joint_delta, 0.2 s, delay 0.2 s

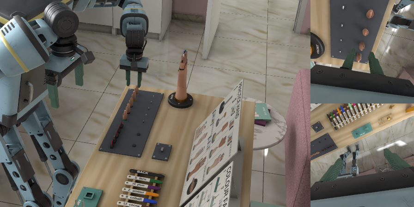R joints 125 59 -78 106 -70 115 -128, 401 -321 430, 0 0 -100, 0 -100 0, 110. L joints 73 71 -82 133 68 -81 -15, 304 300 86, -1 -1 -100, -98 -20 1, 35. Torso joints 488. Base. Camera 1004 -1190 1100, -31 77 -56, 92 39 3

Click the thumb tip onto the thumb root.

L488496494492485511499500 B500500500
